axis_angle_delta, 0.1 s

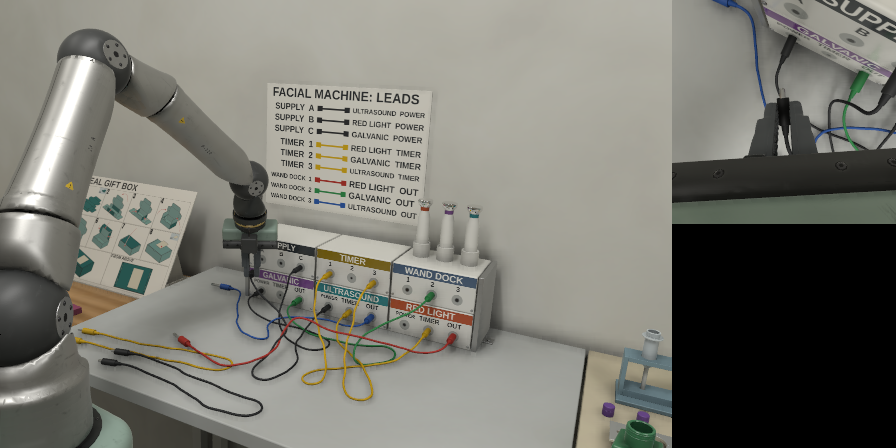R 606 128 104, 26 18 -95, 59 -81 1, 11. Base. Camera -280 -630 509, 82 51 -25, 53 -84 4

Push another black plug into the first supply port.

position: 0.7 1.0 0.5; rotation: 0.05 -0.03 -1.00 8.5; gripper: 0.0
